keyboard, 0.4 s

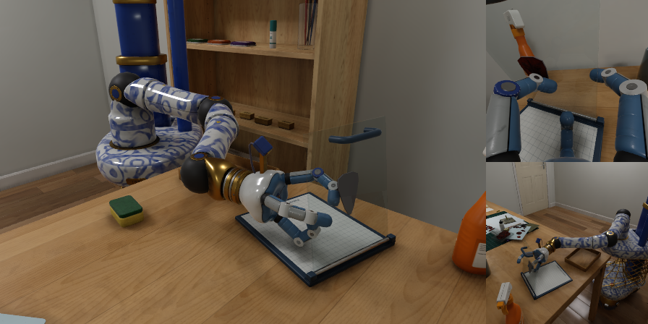R 128 273 434, 83 2 -56, -46 61 -65, 43, tips 0 -24 134, 39 23 146, -16 10 108. Camera 362, 0 39 92, 100 1 0

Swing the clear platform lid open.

> d1 f2 i1 l1
